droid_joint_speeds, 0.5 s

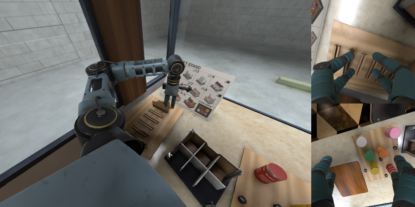R joints 9 121 15 117 -50 96 121, 342 -329 334, 0 0 -100, 0 100 0, 112, tips 19 -66 131, 19 66 131, -19 66 131, -19 -66 131. L joints 76 82 -72 115 -89 95 -109, 407 362 153, 0 -1 -100, -79 -61 1, 33, tips 19 25 131, 19 -24 131, -19 -25 131, -19 25 131. Torso joints 625. Base. Head 55 45. Camera 99 67 567, 40 58 -71, 82 -57 0

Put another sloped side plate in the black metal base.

[0.00, 0.00, 0.00, 0.00, 0.00, 0.00, 0.00, 0.00, 0.000, 0.000, 0.000, 0.000, 0.000, 0.000, 0.000, 0.000, 0.000, 0.000, 0.000, 0.000, -0.09, 0.03, -0.02, -0.23, -0.05, -0.11, -0.65, 0.70, 0.000, 0.000, 0.000, 0.000, 0.000, 0.000, 0.000, 0.000, 0.000, 0.000, 0.000, 0.000, 0.000, 0.000, 0.000, 0.000, 0.00, 0.00]
